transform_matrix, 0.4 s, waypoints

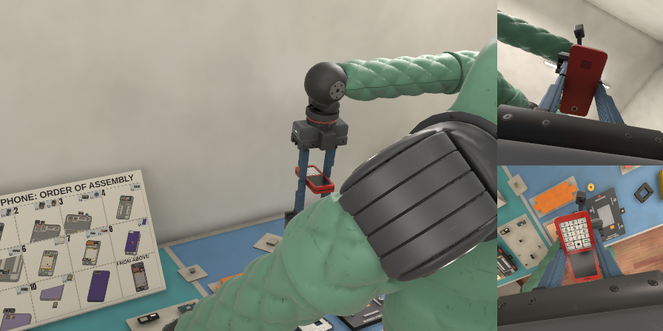R 562 -248 349, 6 -3 -100, -47 -88 0, 47. L 561 -248 323, 0 0 100, 46 89 0, 48. Base. Camera -190 804 942, 61 -68 -41, -73 -68 4
right matrix: 0.882 -0.467 0.061 0.562 -0.466 -0.884 -0.032 -0.248 0.068 0.000 -0.998 0.349; gripper: 0.047
left matrix: 0.886 0.464 0.000 0.561 -0.464 0.886 -0.003 -0.248 -0.001 0.003 1.000 0.323; gripper: 0.048
base: 0.000 0.000 0.000

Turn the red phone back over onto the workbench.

right matrix: 0.882 -0.468 0.064 0.562 -0.467 -0.884 -0.029 -0.248 0.070 -0.005 -0.998 0.352; gripper: 0.037
left matrix: 0.886 0.464 0.000 0.561 -0.464 0.886 0.000 -0.248 0.000 0.000 1.000 0.323; gripper: 0.038
